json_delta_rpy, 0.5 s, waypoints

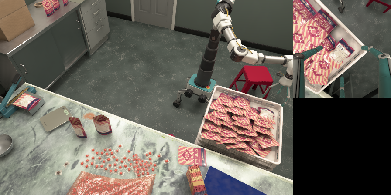R 645 -450 171, 0 -10 -99, 95 31 -3, 148, tips 0 -80 199, 69 40 199, -69 40 199. Base. Camera 342 -1832 1349, -34 56 -75, 85 52 0

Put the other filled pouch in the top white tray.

{"arm": {"position": {"x": -7.4, "y": 0.5, "z": 53.3}, "rotation": {"roll": 5.9, "pitch": 0.0, "yaw": -7.6}, "grip": 0.85, "thumb": {"thumb_x": 0.0, "thumb_y": -0.6, "thumb_z": 0.1}, "index": {"index_x": 0.3, "index_y": 0.1, "index_z": 0.3}, "middle": {"middle_x": -0.2, "middle_y": 0.2, "middle_z": -0.1}}, "base": {"forward": -0.2, "left": 0.1, "turn_left": 0.0}}
